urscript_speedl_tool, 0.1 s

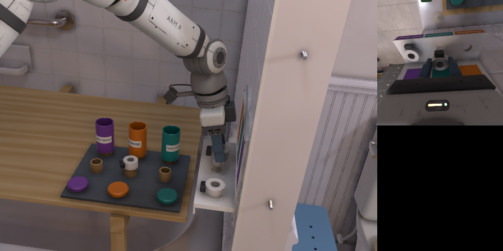R 106 501 758, 24 97 -3, 11 0 99, 41. Base. Camera 735, 4 50 86, 100 -7 0

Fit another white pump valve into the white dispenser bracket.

speedl(in_tool([0.018, 0.005, 0.049, 0.00, 0.00, 0.00]), a=5)
rq_move(184)
set_base([0.000, 0.000, 0.00])
